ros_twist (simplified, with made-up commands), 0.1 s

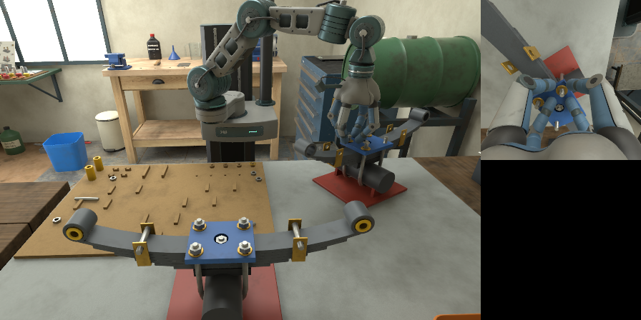R 473 344 165, 0 0 -100, -67 74 0, 33, tips 0 -26 158, 26 0 157, 0 26 157, -25 0 157. Base. Camera 1216 35 487, -89 1 -46, 2 100 -2

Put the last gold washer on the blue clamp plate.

twist: {linear: {x: 0.000, y: 0.001, z: 0.029}, angular: {x: 0.00, y: 0.00, z: 0.00}}
gripper: {position: 0.034}
thumb: {thumb_x: 0.000, thumb_y: 0.000, thumb_z: 0.000}
index: {index_x: 0.000, index_y: 0.000, index_z: 0.000}
middle: {middle_x: 0.000, middle_y: 0.000, middle_z: 0.000}
ring: {ring_x: 0.000, ring_y: 0.000, ring_z: 0.000}
cmd_vel: {linear: {x: 0.000, y: 0.000}, angular: {z: 0.00}}
